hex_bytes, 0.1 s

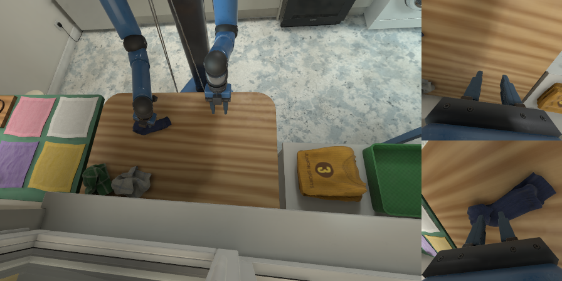R -428 836 386, -37 92 8, 90 38 -20, 30. L -48 709 372, -2 97 -24, 100 0 -9, 41. Base. Camera 1028, -11 94 32, 99 12 0

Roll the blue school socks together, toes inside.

7F87ED80D84A81E813AD7800800800800800800917800800800
